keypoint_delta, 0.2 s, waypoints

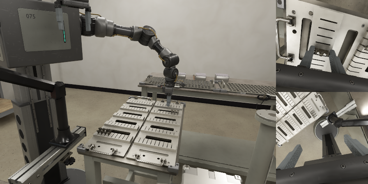R -246 -22 743, 0 100 0, -61 0 -79, 110. L 215 437 1119, 0 100 0, -28 0 -96, 39. Base. Camera 479, 1 31 95, 100 -2 0

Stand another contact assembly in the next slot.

R499500500 L499472499503500509496500491 B500500500
